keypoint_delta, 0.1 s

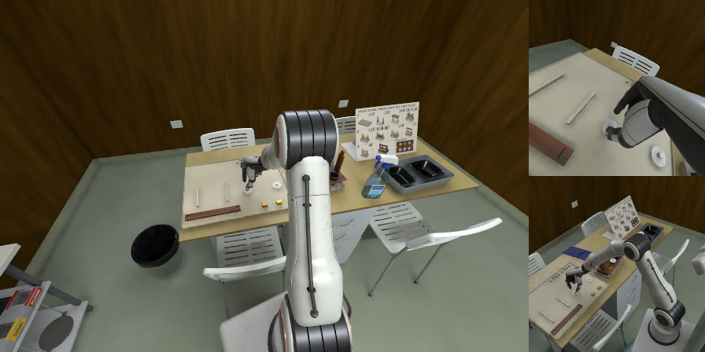R -87 725 714, -25 96 -9, -33 0 94, 20, tips 21 37 177, 22 96 178, 9 61 105, -14 57 94, -30 55 85. Base. Head -24 43. Camera 794, 0 69 72, 100 0 0

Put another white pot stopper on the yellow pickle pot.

R500504500499501504502501495t500503500i500497500m500500500r500500500l500500500 B500500500 E500500
